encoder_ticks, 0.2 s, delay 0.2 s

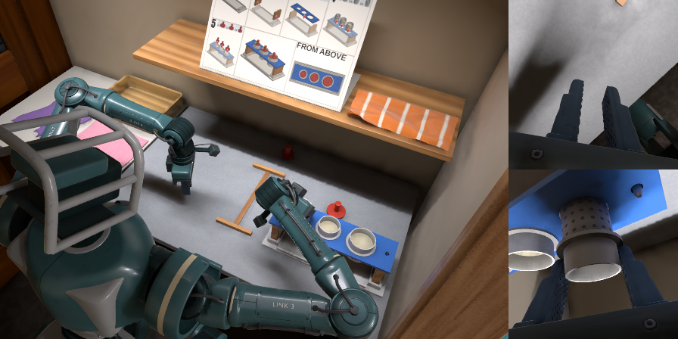R joints 117 76 -103 135 65 -87 78, 432 -324 162, 60 -21 -77, 33 94 0, 47. L joints 111 17 -95 107 -70 85 24, 361 1 135, 0 0 -100, -90 -43 0, 20. Torso joints 298. Base. Camera -222 -481 1012, 62 29 -73, 45 -89 3
3380,2911,877,3582,2791,1064,2934,47,3314,2240,964,3262,1252,3020,2317,20,298,0,0,2048

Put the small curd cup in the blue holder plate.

3364,2916,871,3584,2780,1076,2939,37,3314,2240,964,3262,1252,3020,2318,20,298,0,0,2048
